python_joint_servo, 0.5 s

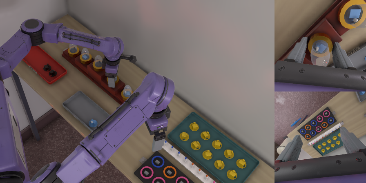R joints 152 21 42 66 11 -127 70, 520 -212 415, 0 0 -100, 0 100 0, 94. L joints 87 52 92 88 -57 -108 -137, 559 283 74, 0 0 -100, -46 -89 0, 62. Torso joints 730. Base. Camera 260 -685 1323, 24 55 -80, 94 -35 5
right.servo_j([2.650, 0.375, 0.725, 1.153, 0.187, -2.222, 1.230])
right.gripper.move(0.094)
left.servo_j([1.515, 0.908, 1.604, 1.541, -1.000, -1.893, -2.384])
left.gripper.move(0.062)
torso.move(0.730)
base.move(0.000, 0.000, 0.000)

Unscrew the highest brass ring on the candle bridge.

right.servo_j([2.650, 0.380, 0.726, 1.167, 0.175, -2.208, 1.226])
left.servo_j([1.613, 0.950, 1.641, 1.562, -0.853, -2.062, -2.319])
torso.move(0.734)
